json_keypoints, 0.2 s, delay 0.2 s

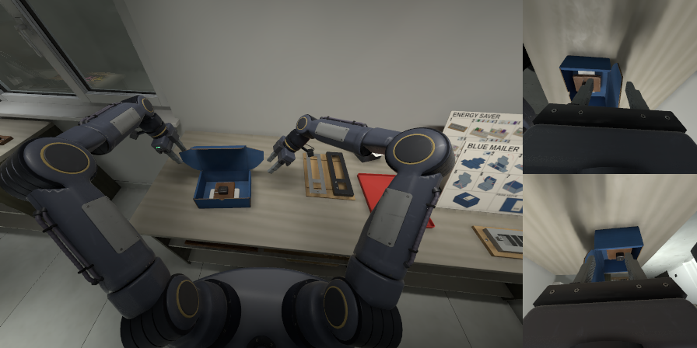R 548 -39 977, -1 55 -83, -100 -3 0, 55. L 575 334 1010, 9 -24 -97, 100 4 8, 59. Base. Head 0 50. Camera 50 0 1514, 64 0 -77, 0 -100 0
{"right": {"points": [549.7, -105.3, 1076.5, 585.5, -37.7, 976.7, 510.8, -39.6, 976.6]}, "left": {"points": [564.8, 363.0, 1126.2, 614.8, 335.6, 1013.4, 535.9, 332.7, 1006.9]}, "base": [0.0, 0.0, 0.000], "head": [0.000, 0.874]}

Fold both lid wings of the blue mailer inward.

{"right": {"points": [597.5, -90.7, 1091.1, 621.8, -19.1, 994.4, 570.2, -20.5, 994.2]}, "left": {"points": [581.6, 399.6, 1098.0, 611.8, 339.6, 995.2, 559.9, 338.0, 994.1]}, "head": [0.001, 0.874]}
